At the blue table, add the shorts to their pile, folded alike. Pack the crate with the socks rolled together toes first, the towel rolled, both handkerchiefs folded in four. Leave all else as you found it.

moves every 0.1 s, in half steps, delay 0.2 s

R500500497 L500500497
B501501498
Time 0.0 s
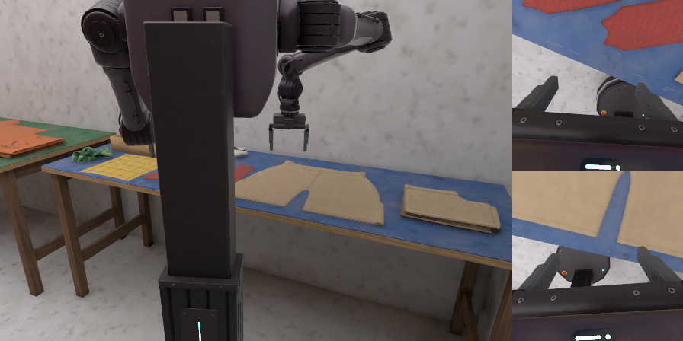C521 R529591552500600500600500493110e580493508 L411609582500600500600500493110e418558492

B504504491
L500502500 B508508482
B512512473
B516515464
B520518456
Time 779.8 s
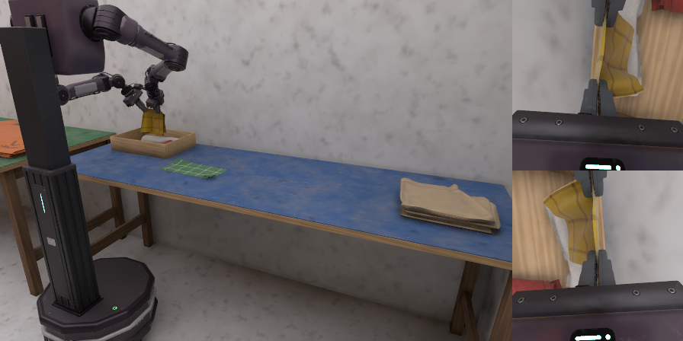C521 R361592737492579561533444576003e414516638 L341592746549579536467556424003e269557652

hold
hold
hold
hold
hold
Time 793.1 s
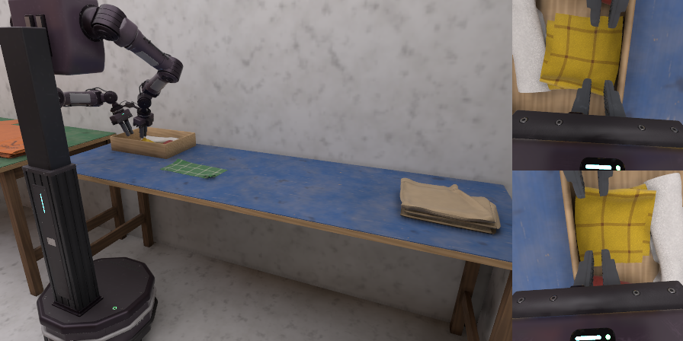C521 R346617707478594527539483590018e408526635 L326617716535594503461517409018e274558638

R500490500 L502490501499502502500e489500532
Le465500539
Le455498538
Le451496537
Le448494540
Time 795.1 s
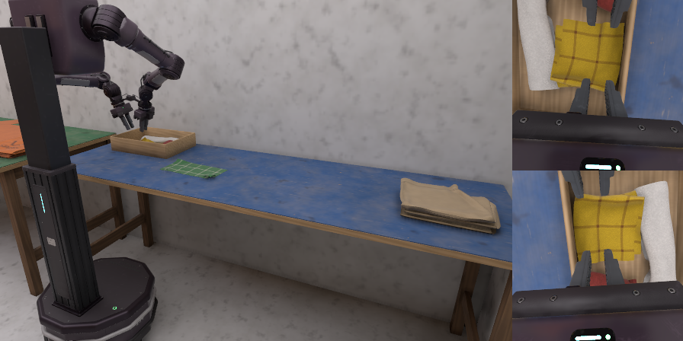C521 R347610709477594524539486591018e409524637 L327610717534594501461515409021e240538679

hold
R500502497
hold
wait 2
R504498493500492500500 L502498488500492500503
R507494488500484500506 L505496475500484500506
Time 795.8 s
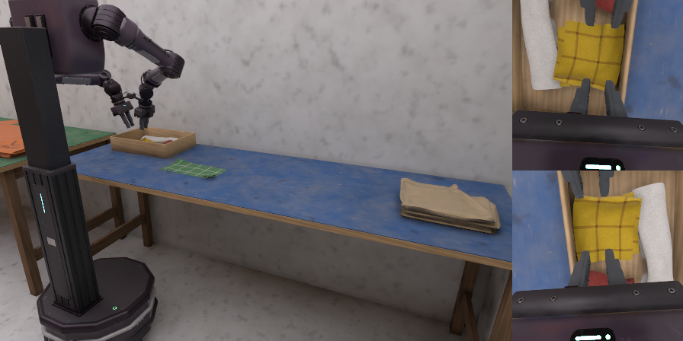C521 R347609709477594524539486591021e409523637 L327609718533594500461514409021e240538679

R512492482500476500500 L506494464500476500500
R518492476500470500510 L510492454500470500511
R519494474500466500500 L511492449500466500500
R516496474500466500505 L514494449500466500504
R516498474500466500500 L515498450500466500500
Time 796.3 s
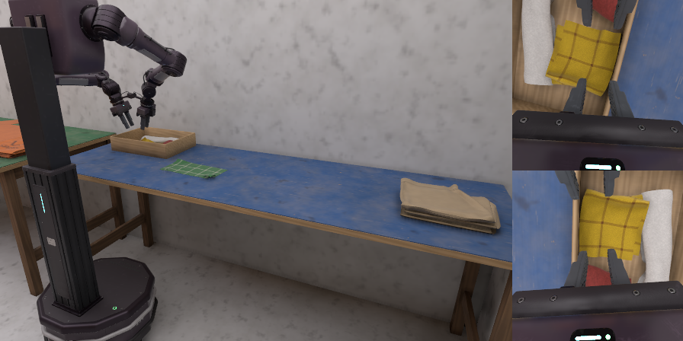C521 R350607705472594519520486597031e413520636 L329607709533594507480514403032e237541673

R516498474499466502503 L515500450500466500504
R516500474497466500500 L518502450498466499500
R516504474497466497504e503478513 L519504448497466497504
R514506473497466497500 L519508448497466497500
R514508473496466499504 L519508448496468499503
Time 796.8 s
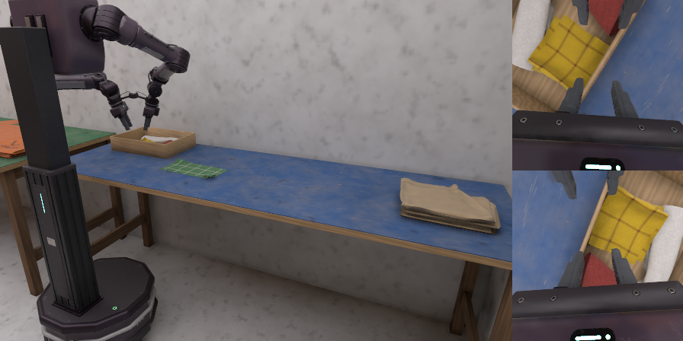C521 R355607698468594508487487598043e416516636 L334607696529594516513513402044e238547664

R514510473496466499500 L522510448496468499500
R514510473496466499504 L525510448497466497504
R514512473496468499500 L525512451497466497500
R513512475497468497503 L525512451496466499504
R513514475497466497500 L527514452496466499500
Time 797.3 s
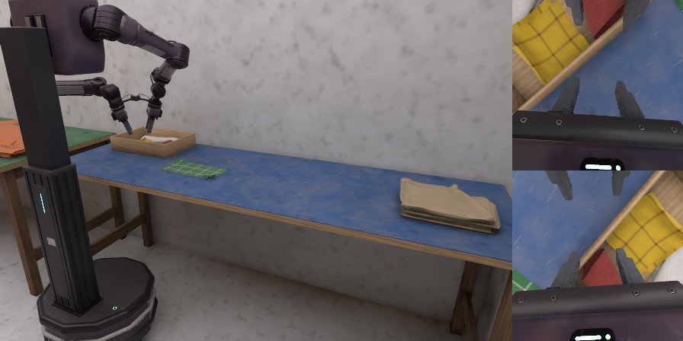C521 R359609691469595494456491589051e415513639 L340609682525594522544509411051e242551657

R515514476497466497504 L528514456497468497503
R513514477497466497500 L530514460497468497500
R513514477495466496503 L530516460497466497504
R513518477495466496500 L533518460498466496500
R515520479498466496503 L533520463498466496503
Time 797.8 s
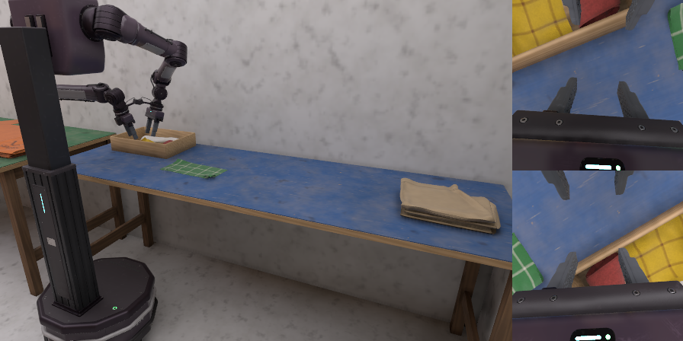C521 R363613685475595482429495571061e412511643 L348612670518595525571505429062e250553658

R517522480498466496500 L535522464498468496500
R517522480498468496500 L535522464498470496500
R511518483498474499500 L529520472498474496500
R507514488498482499500 L521514481500482497500
L510508490498490499500
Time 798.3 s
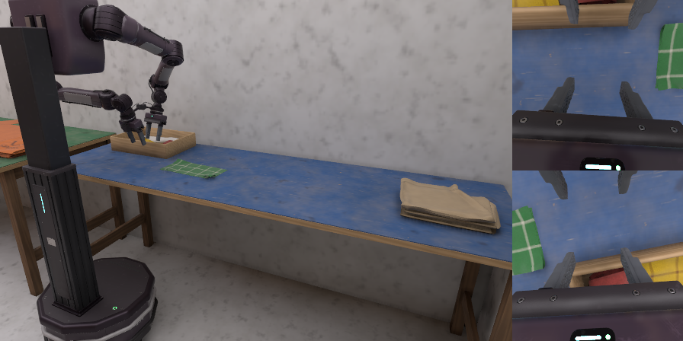C521 R367618680485595473411499545064e407511646 L357618660513595528589501455065e262555659

R500504497501498498503
L498502499500500500500
R498502499500500500500
hold
hold
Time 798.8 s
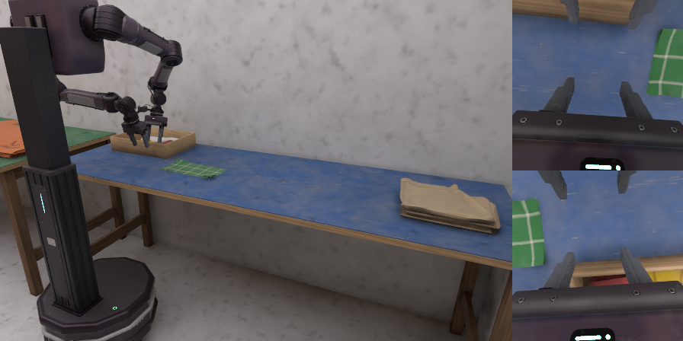C521 R368619679487595472408500540065e406511646 L359619659512595528592500461065e265555658

R500500497
hold
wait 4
R497502497 L497502497
hold
L498502499
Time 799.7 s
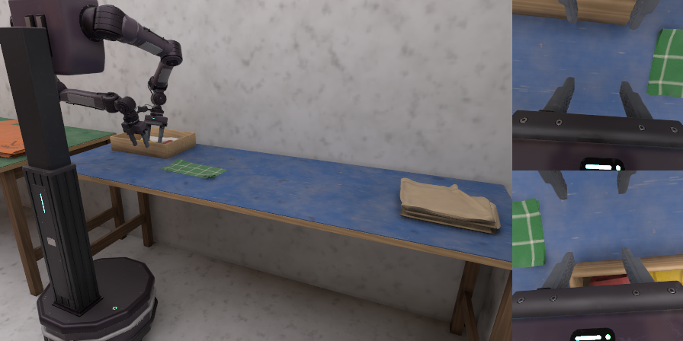C521 R368619679487595472408500540067e406511646 L359619659512595528592500461065e264555658

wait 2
B500499500
B500494500
B500485500
B500475500
B500465499
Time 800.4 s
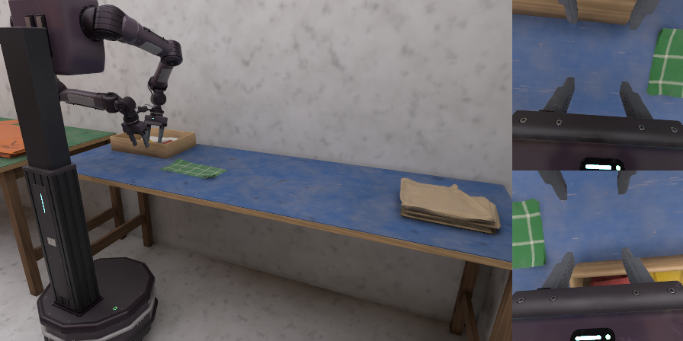C521 R369619678488595471408500540067e409511645 L360619658512595528592500461065e267555657

B500456499
B500450500
B500446500
B500443499
B500442499
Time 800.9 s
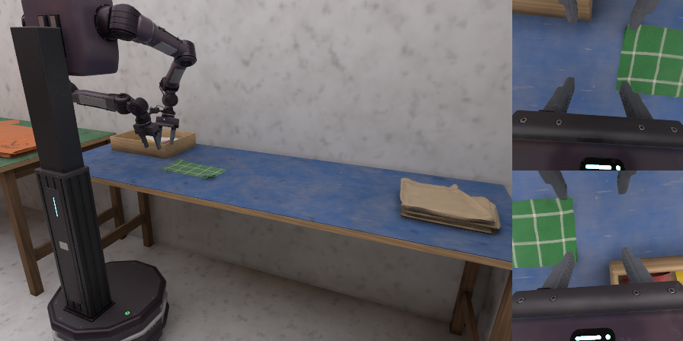C521 R390619669487595472408500540067e431511635 L381619649512595528592500460065e289555647

B500444500
B500448500
B500454500
B500461499
B500469499
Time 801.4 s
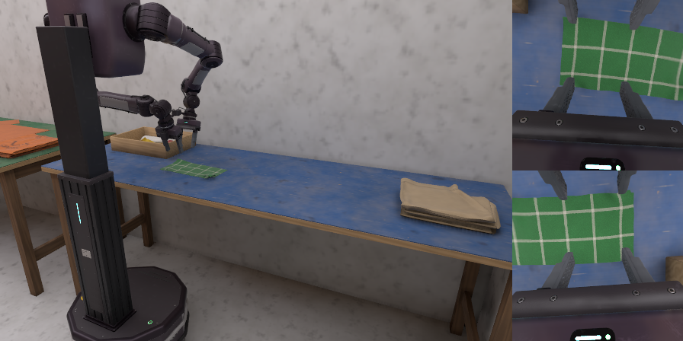C521 R419619656487595472408499540067e459511623 L410619636512595528592500460065e317555635

B500479500
B500489500
hold
hold
hold
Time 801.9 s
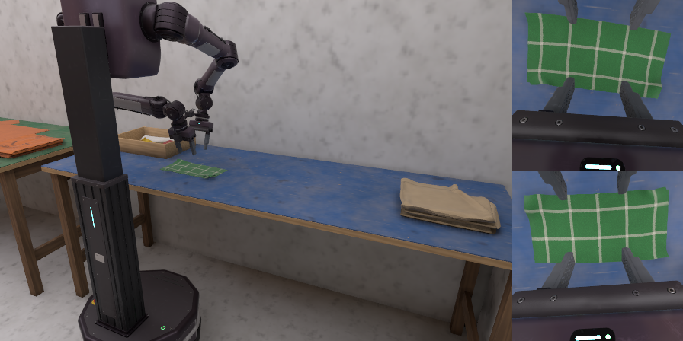C521 R430619651487595472408499540067e468511618 L421619631512595529592500460065e326555631

hold
hold
hold
hold
R498504499 L498504499
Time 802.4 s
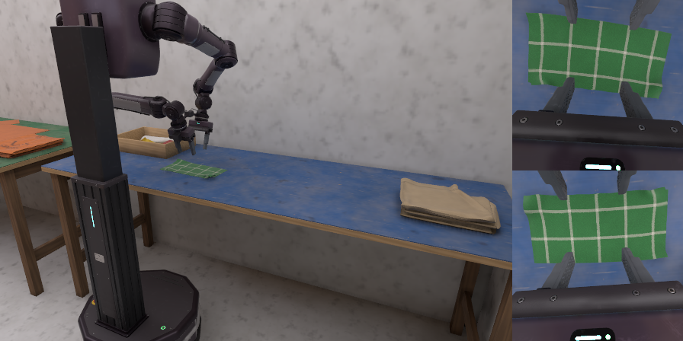C521 R430619651487595472408500540067e468511619 L421619631512595528592500460065e326555631

R498520499 L498520499
R498540499 L498540499
R500560500 L497560500
R500570500501498498500 L499570502
R500564500 L500564500
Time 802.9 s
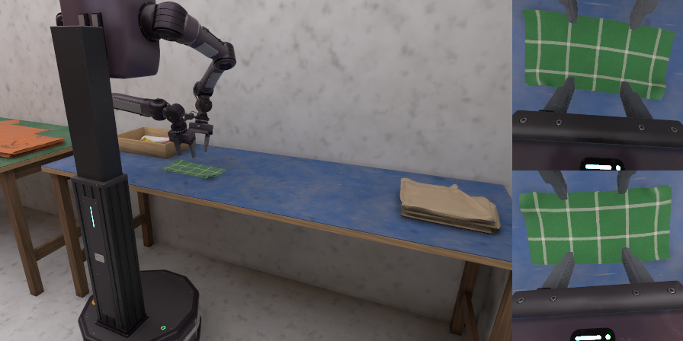C521 R430625651487595471408500540067e463516619 L421625631512595528592500460065e327555631

R500552500 L498550499
R501542498 L497542497
R498534499 L500534497
R498522499 L500522497
R498512499 L498512499
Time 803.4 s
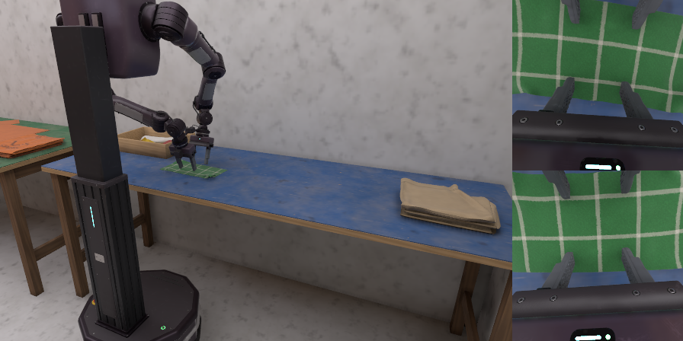C521 R430640651488595472408500539067e452524619 L420640632512595528592500460065e331555630

L498506499
R501506498500500500497
hold
hold
R498506499501500498509
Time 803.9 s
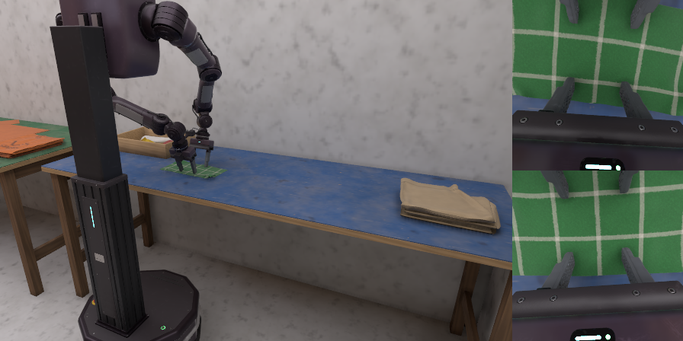C521 R430642652488595471408500539067e451525619 L421642631512595529592500460065e332555630

hold
R500506497500500500500
hold
hold
hold
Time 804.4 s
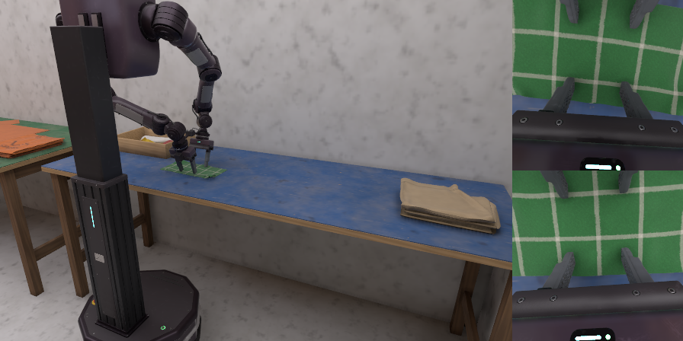C521 R430642652488595472408500539066e451525620 L421642631512595529592500460065e332555630

R500506497500500500497 L498506499500498500497
hold
hold
hold
hold
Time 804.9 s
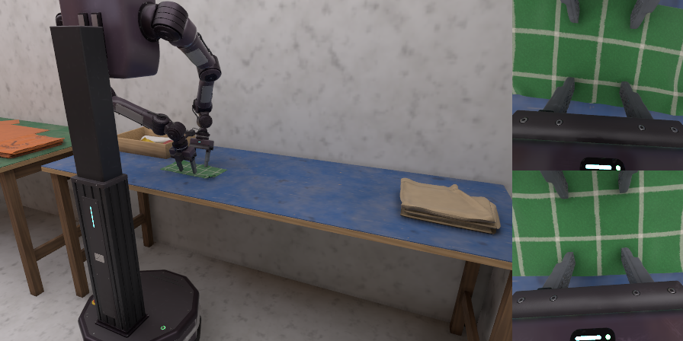C521 R430642652488595472408500539066e451525620 L421642631512595529592500461065e332555630

R500506497500500500497 L498506499500500500497
hold
R500506497500500500497 L498506499500500500497
hold
R500506497501500498497 L498506499500500500497
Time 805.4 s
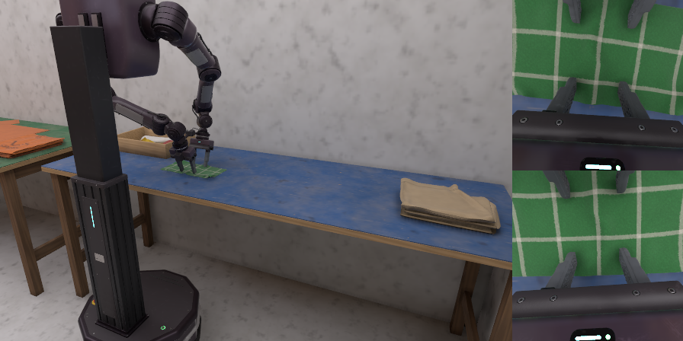C521 R430642652488595471408500539057e451525620 L421642631512595529592500461056e332555630

hold
R500506497500500500497 L497506500500500500497
hold
R501506496500500500497 L497506500500500500497
hold
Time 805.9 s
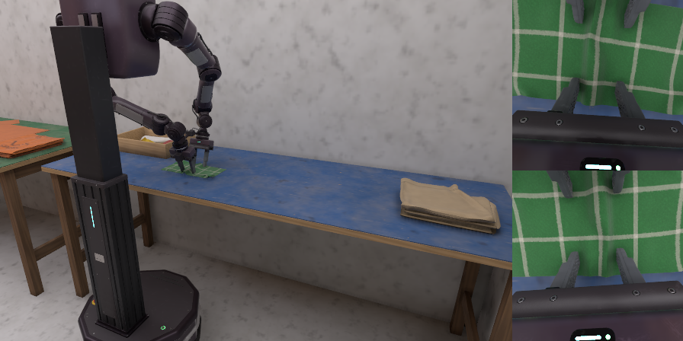C521 R430642652488595472408500539052e451525620 L421642631512595529592500461051e332555630

R501506498500500500497 L498506499500500500497
hold
R500506497500500500497 L498506499500500500497
hold
R500506497500500500497 L498506499499500502497
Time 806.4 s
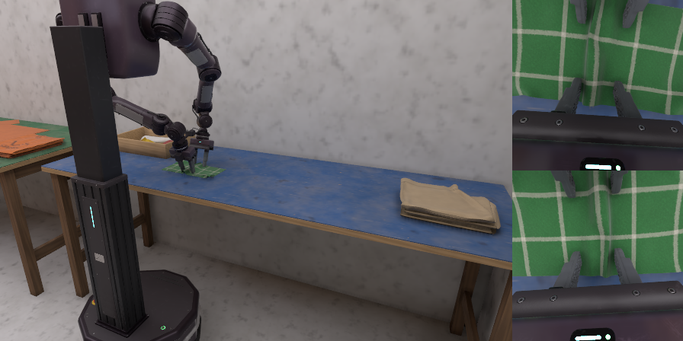C521 R430642652488595472408500539044e451525620 L421642631513595529592500461043e332555630

hold
R500506497500500500497 L496506499500500500497
hold
R500506497501500498497 L497506500500500500497
hold
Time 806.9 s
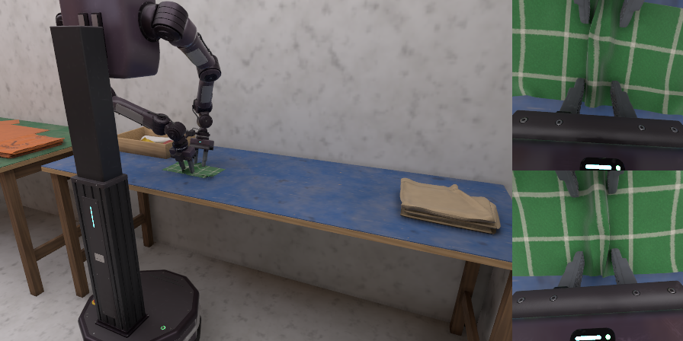C521 R430642652488595471408500539038e450525620 L421642631512595529592500461037e332555630

R500506497500500500497 L498506499500500500497
hold
R500506497500500500497 L498506499500500500497
hold
R500506497500500500497 L498506499500500500497
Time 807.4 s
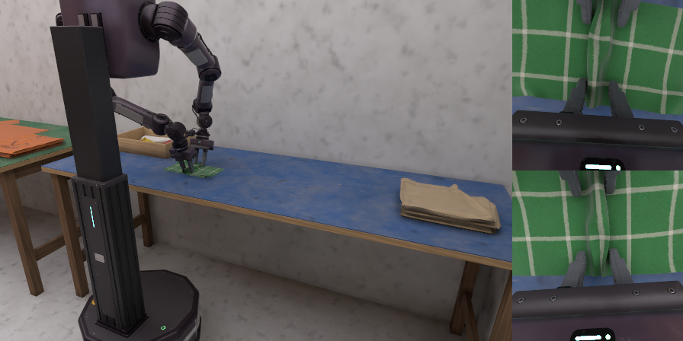C521 R430642652488595472408500539030e451525620 L421642631513595529592500461029e332555630

hold
R500506497500500500497 L497506500500500500497
hold
R501506496500500500497 L498506499500500500497
hold
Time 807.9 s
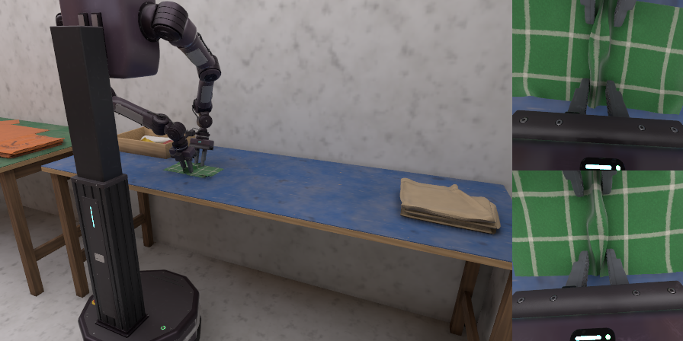C521 R430642652488595471408500539025e450525620 L421642631513595529592500461023e332555630

R500506497501500498497 L497506497499500502497
hold
R500506497500502500497 L498506499500500500497
hold
R500506497500500500497 L496506499500500500497
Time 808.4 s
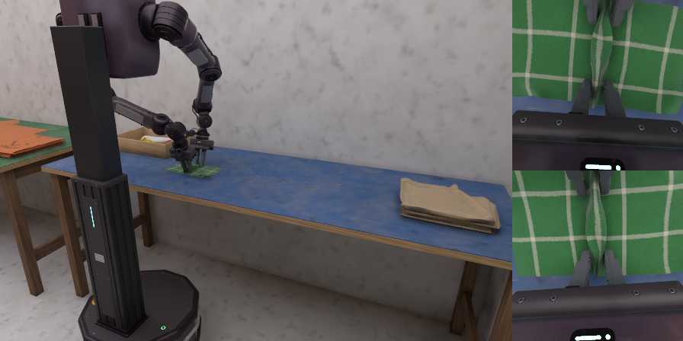C521 R430642652488595472408500539017e451525619 L421642631512595528592500461015e332555630

hold
R500506497500500500497 L498506499500500500497
hold
R500506497500500500497 L497506500500500500497
hold
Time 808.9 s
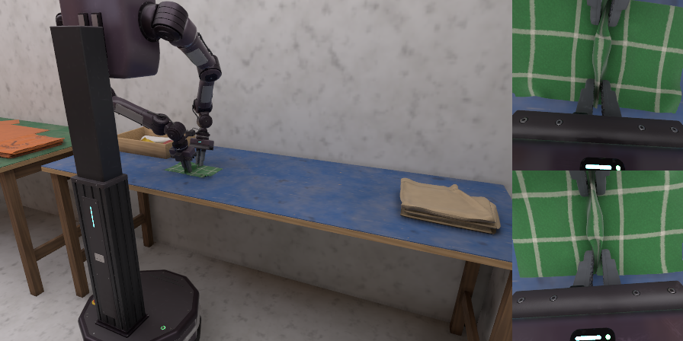C521 R430642652488595472408500540011e451525619 L421642631513595528592499461010e332555630

R500506497501500498497 L496506499500500503497
hold
R501506498500500500500
hold
hold
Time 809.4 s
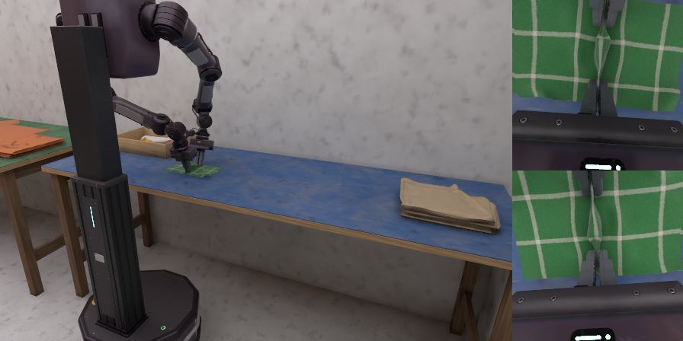C521 R430642652488595472408500540005e451525619 L421642632512595529592500461003e332555630

R501506498501500498490
hold
R501502498 L497504497
R498498499 L497500497
R498492499 L497494497
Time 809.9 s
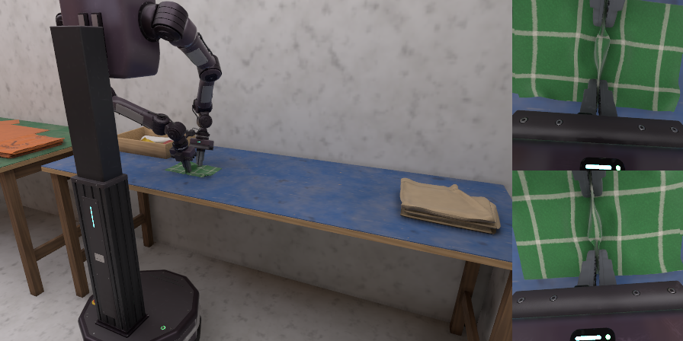C521 R430642651488595472408500540004e451525619 L421642632512595529592500461003e332555630

R500486500 L497488497
R500482500500500500500 L500482497
R498478499 L500478497
R500474500 L498476499
R501472498 L498472499
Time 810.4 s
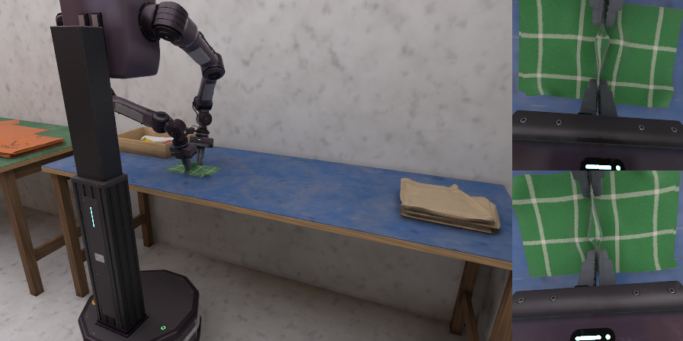C521 R429638652488595472408500540004e456522619 L421638632512595529592500461003e331555630

R498468499 L500468497
R500464497 L500464497
R498458499 L498460499
R498458499 L498460499500500500500
R501474498 L498476499
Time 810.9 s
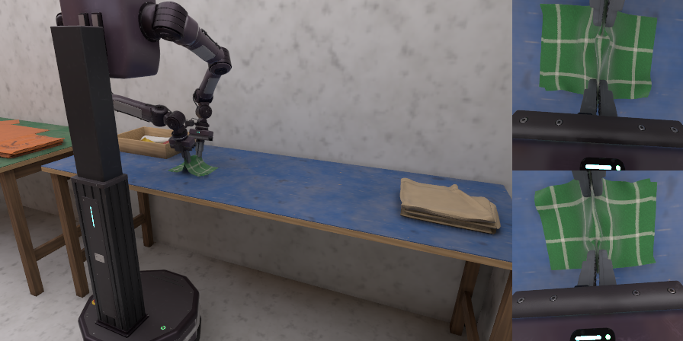C521 R429628652488595472408500540004e463516619 L421628632512595529592500461003e328555631

hold
R498502499 L497502497
hold
hold
hold
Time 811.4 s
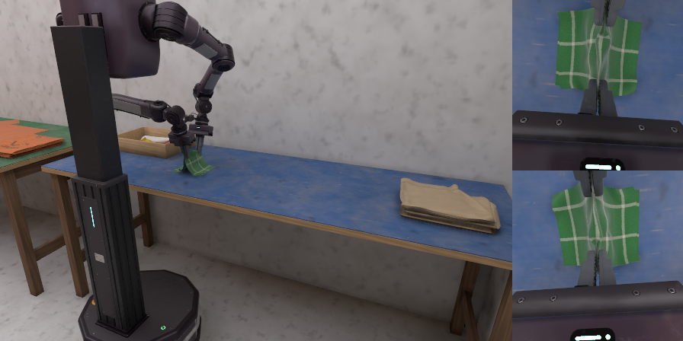C521 R429624652488595472408500539004e465514619 L421624632512595528592500461003e327555631

hold
R500494500 L500494497
R500486500 L500486497
R498476499 L500476497
R498468499 L500470497
R498466499 L498466499
R498466499 L498466499
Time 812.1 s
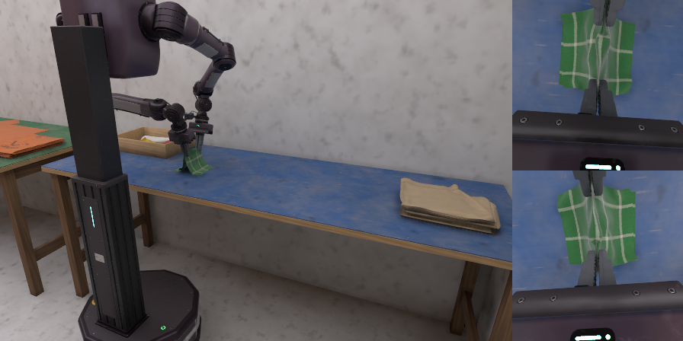C521 R429620652488595472408500539004e468512618 L421620631512595528592500461003e326555631

R498466499500502500500 L498466499500502500500
R500464500500504500500e516470500 L497464500500504500500
R497462500502508501500e516460506 L494462501502508501500
R496462499500512503500 L489462501502512501500
R496466499500516503500 L485468503502516504500
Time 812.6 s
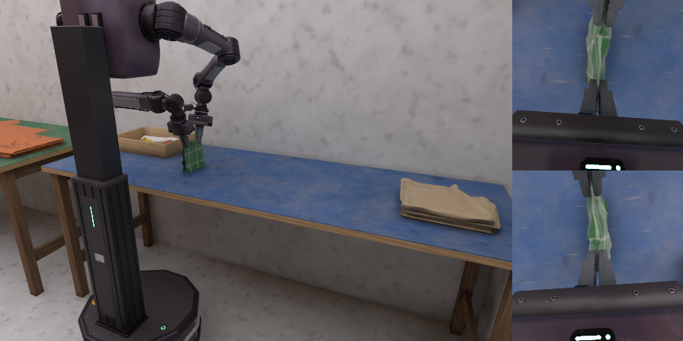C521 R429610652487595472409500542004e472504618 L420610632513595528591500458003e324555630

R496472499503518503500 L482476506502518504500
R496480499505522504500 L482482506505522504500
R494486501503526505500 L481486508505526504500
R493490499506528505500 L480490512506528505500
R493492499506528505500 L477490512506528505500
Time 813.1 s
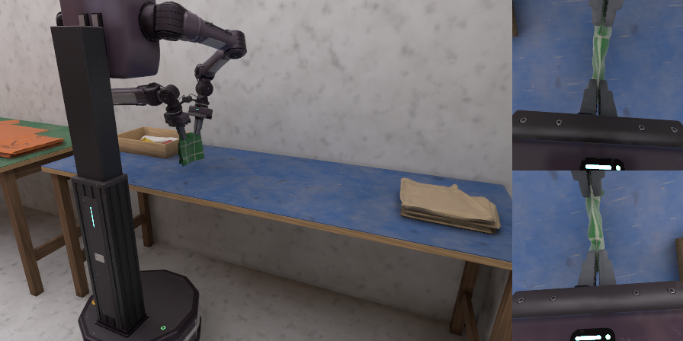C521 R428602652480595477418496557004e480502613 L416602633515595528582504443003e318555629

R493492496506528505500 L476492514506528505500
R493492496506528505500 L476494514506526505500
R491494498506528505500 L476494517506526505500
R491494498505528504500 L475494518506528505500
R490494500506528505500 L476494517503528505500
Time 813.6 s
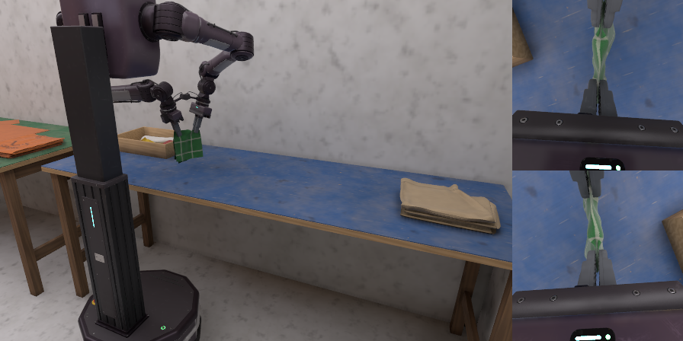C521 R427599652471595490436489576004e487504604 L410599638518594529564511424003e310554629

R490494500506528505500 L476494517505528507500
R491494498506528505500 L479494516506528505500
R491494498506528505500 L480494518507526504500
R490494500507526504500 L482494516507526504500
R490492500510526500500 L482492516509526502500
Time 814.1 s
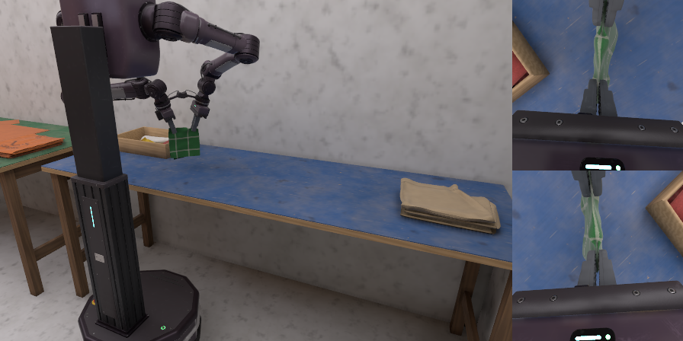C521 R424597652465594503459482590004e492506595 L404597643522593529541518410003e303553625

R490492500510528500500 L483494517510526500500e478484521
R492492501510528500500 L485494519510528500500e477482531
R490492502511528499500 L485492519510528500500e476480527
R489494501511526499500 L485492519510526500500e474478525
R489492501510526500500 L486494520510526500500e474476528
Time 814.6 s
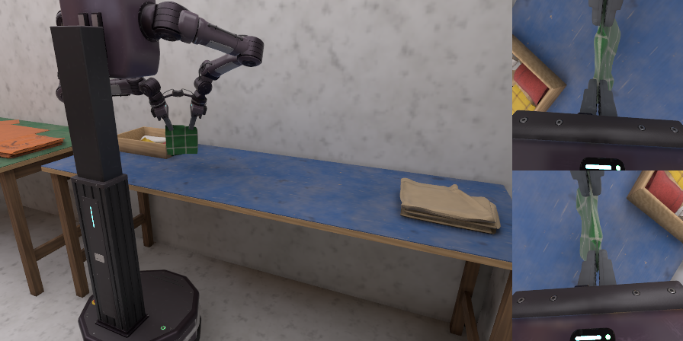C521 R422595652467592520484474595004e495508588 L400595648528591531516527405003e297548631

R490492500510528500500 L488494521508528499500e475472531
R489492501511528499500 L488494521508528499500
R487494500511528499500 L489492522510526500500
R487494500510526500500 L489492522510526500500
R487492500510526500500 L491494524510528500500
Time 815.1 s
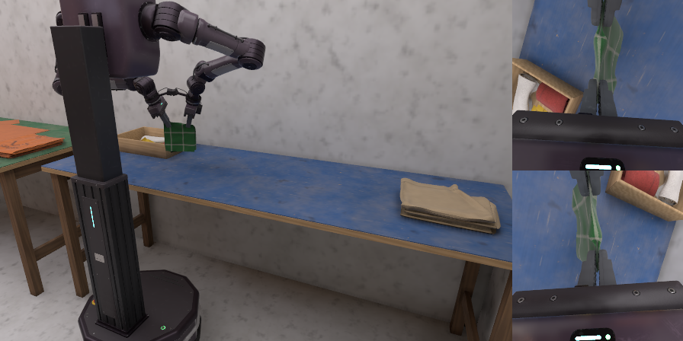C521 R419592653475590537508464593004e495511584 L397592655536588530492535407003e290540640

R487492503510528500500 L491494524511528499500
R487494503508526499500 L491494524511526499500
R489496501508522499500 L493494521508520499500
R492496501506516499500 L496496515504514501500
R496498499503508500500 L498498506503508500500
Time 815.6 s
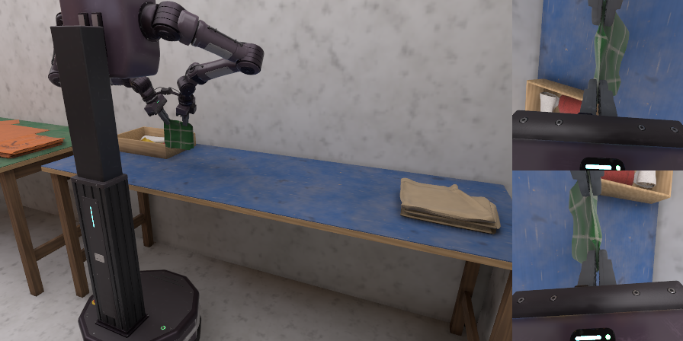C521 R415590654486586549531456585004e493515584 L395590661544585529469544416003e284532645

hold
hold
hold
hold
hold
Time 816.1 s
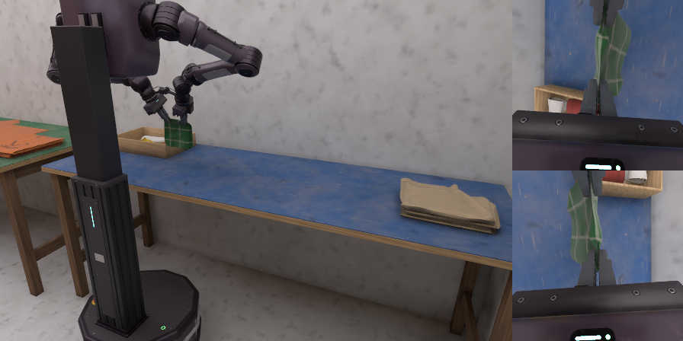C521 R415589654489585552535455582004e493516585 L394590663546585528465546418003e283531646

hold
hold
hold
hold
hold
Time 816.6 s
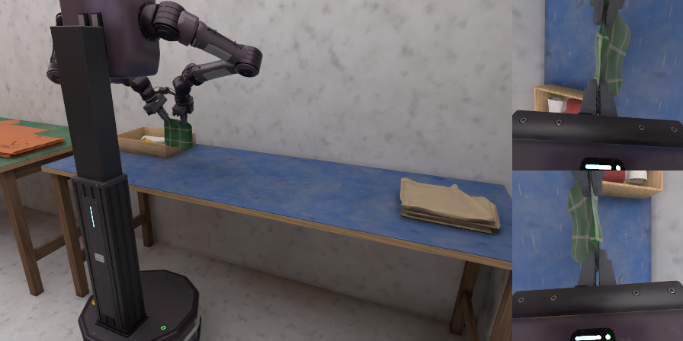C521 R415589654488585552535455582004e493516585 L394590663546585528465546418003e283531646

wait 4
B500504500
B500513500
B500524500
B500533500
B499542501
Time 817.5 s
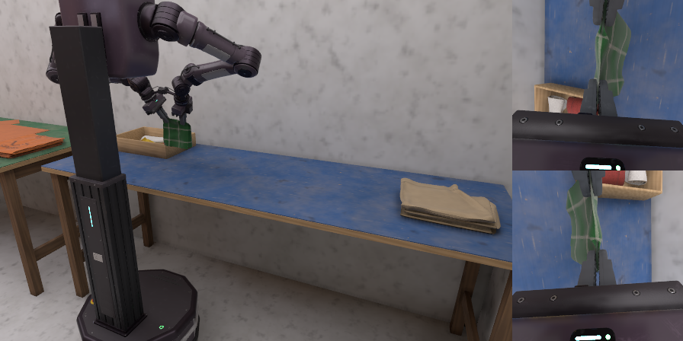C521 R411590656488585552535455582004e488516587 L391589665545585528465546418003e278531648

B499549501
B499554500
B500556500
B500557501
B499556501
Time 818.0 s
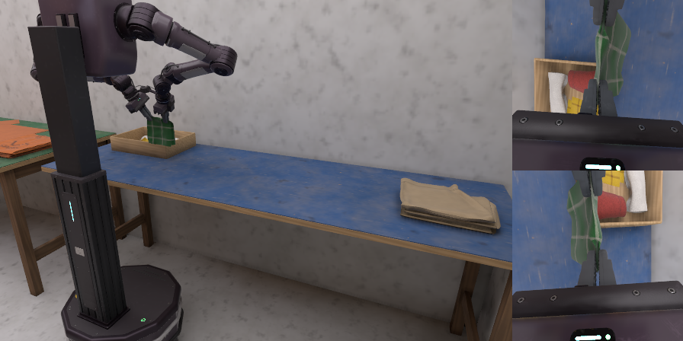C521 R385589667488585552535455582004e463516598 L364590676546585528465546418003e253531658

B499553500
B500549500
B500542501
B499534501
B499525500
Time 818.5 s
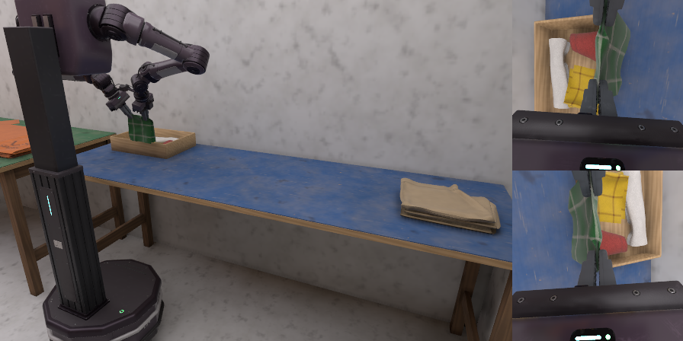C521 R358589679489585552535455582004e437516609 L338590687546584528466546418003e227531670

B500515500
hold
hold
B500500500
hold
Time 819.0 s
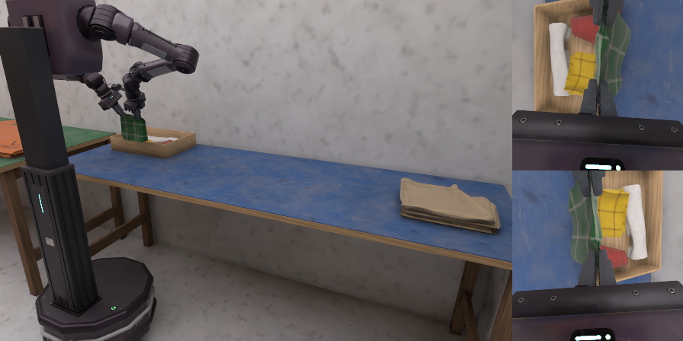C521 R352590682488585551535455582004e430516612 L332590690546585528466546418003e220531672

hold
hold
hold
hold
hold
